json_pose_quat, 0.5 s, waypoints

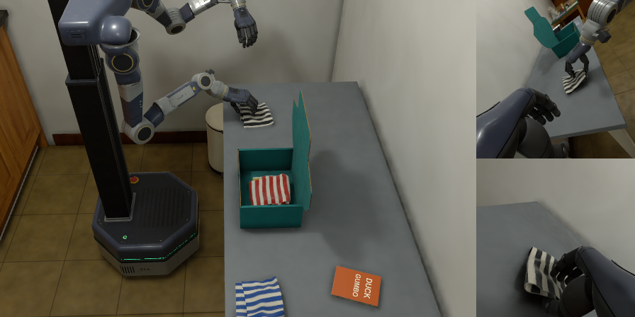R 488 -8 833, 31 2 -95, 95 7 31, 33, tips 15 23 124, 21 71 125, 4 71 125, -12 72 122, -28 74 109. L 488 286 972, 5 -17 -98, -32 93 -18, 41, tips 14 -18 124, 21 -75 125, 4 -75 125, -13 -76 122, -28 -78 109. Base. Camera 399 -1558 2044, 3 72 -69, 100 -4 0
{"right": {"position": [0.488, -0.008, 0.833], "rotation": [0.105, 0.674, 0.723, 0.114], "gripper": 0.033, "thumb": [0.015, 0.023, 0.124], "index": [0.021, 0.071, 0.125], "middle": [0.004, 0.071, 0.125], "ring": [-0.012, 0.072, 0.122], "little": [-0.028, 0.074, 0.109]}, "left": {"position": [0.488, 0.286, 0.972], "rotation": [0.012, -0.165, 0.982, -0.089], "gripper": 0.041, "thumb": [0.014, -0.018, 0.124], "index": [0.021, -0.075, 0.125], "middle": [0.004, -0.075, 0.125], "ring": [-0.013, -0.076, 0.122], "little": [-0.028, -0.078, 0.109]}, "base": [0.000, 0.000, 0.000]}

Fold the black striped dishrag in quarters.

{"right": {"position": [0.481, -0.030, 0.863], "rotation": [0.021, 0.521, 0.852, 0.036], "gripper": 0.034, "index": [0.021, 0.072, 0.125], "middle": [0.004, 0.072, 0.125]}, "left": {"thumb": [0.015, -0.019, 0.124], "index": [0.021, -0.074, 0.125], "ring": [-0.012, -0.075, 0.122], "little": [-0.027, -0.077, 0.109]}}
